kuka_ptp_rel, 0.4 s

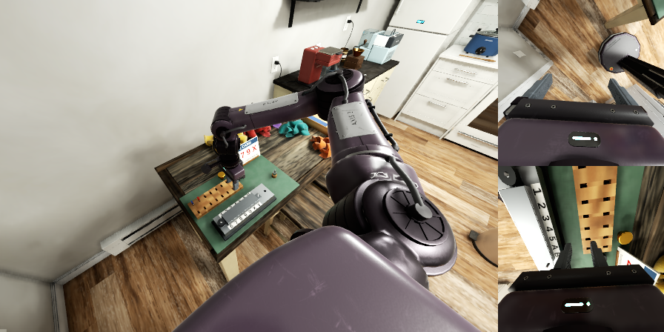R joints 99 54 -116 100 -70 2 48, 470 -284 92, 0 0 -100, 100 -5 0, 36. L joints 154 38 -143 103 -76 44 89, 468 275 366, 0 0 -100, -74 -67 0, 110. Torso joints 843. Base. Head -42 48. Camera 115 -53 662, 50 -45 -74, -67 -75 0

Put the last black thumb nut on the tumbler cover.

R: PTP_REL {A1 -2.60, A2 -1.35, A3 -1.77, A4 -16.22, A5 2.95, A6 4.43, A7 -15.46}
L: PTP_REL {A1 -0.08, A2 0.13, A3 -0.01, A4 0.14, A5 0.11, A6 -0.17, A7 0.11}
SET_torso({t1 1.2})
